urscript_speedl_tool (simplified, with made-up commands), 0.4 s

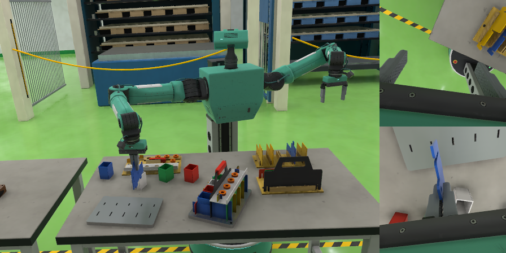R -264 645 1292, 2 100 1, -99 2 11, 3. L 720 504 1694, 0 100 0, -97 0 -25, 110. Base. Camera 815, -2 34 94, 100 5 0

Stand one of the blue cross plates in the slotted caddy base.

right: speedl(in_tool([0.124, 0.200, 0.060, 0.01, -0.01, 0.03]), a=5)
right: rq_move(255)
left: speedl(in_tool([0.000, 0.000, 0.000, 0.00, 0.00, 0.00]), a=5)
left: rq_move(0)
set_base([0.000, 0.000, 0.000])
